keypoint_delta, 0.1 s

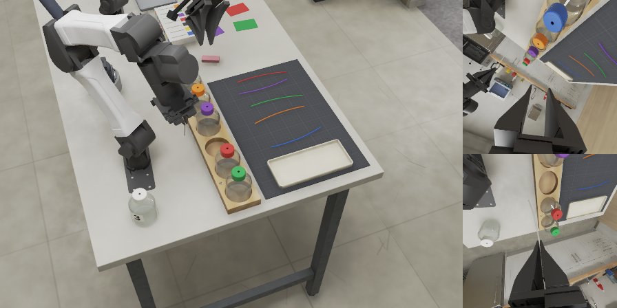R -115 877 796, 35 92 -16, 85 -24 47, 2. L -75 892 1093, 29 53 -80, 77 37 52, 30. Camera 1096, -1 78 62, 100 1 0

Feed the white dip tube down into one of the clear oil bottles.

R494500491493498483488501476 L500500500
